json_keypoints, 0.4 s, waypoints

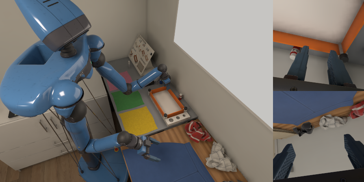R 485 -239 204, 82 0 -57, 0 100 0, 94. L 581 381 140, 25 13 -96, -47 88 0, 38. Base. Camera 434 -691 1133, -8 71 -70, 100 7 -4
{"right": {"points": [387.1, -239.5, 273.2, 485.5, -296.5, 204.4, 485.3, -182.5, 204.2]}, "left": {"points": [550.8, 365.5, 255.3, 567.1, 406.3, 140.0, 594.2, 355.2, 140.2]}, "base": [0.0, 0.0, 0.000]}

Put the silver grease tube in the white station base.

{"right": {"points": [387.2, -239.6, 273.3, 485.5, -296.6, 204.5, 485.3, -182.6, 204.2]}, "left": {"points": [449.6, 460.1, 246.7, 460.2, 507.7, 133.3, 497.9, 463.8, 133.2]}, "base": [0.1, 0.0, 0.000]}
